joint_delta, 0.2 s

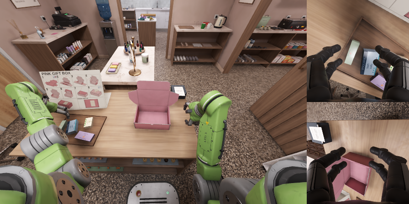R joints 4 -38 86 95 118 152 -67, 465 -210 172, 47 0 -88, -88 -1 -47, 52, tips 19 -34 147, 18 34 146, -18 34 146, -18 -35 147. L joints 45 35 52 22 136 129 -155, 514 610 89, 9 4 -99, 43 -90 0, 75, tips 19 45 147, 18 -45 147, -18 -45 147, -18 46 147. Torso joints 607. Base. Camera 121 3 654, 68 -2 -73, -2 -100 0

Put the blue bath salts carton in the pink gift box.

R505489503512502502496499i500500500m500501500r500500500 L502486517504496508494501t500500500i500500500m500500500r500500500 B466491478
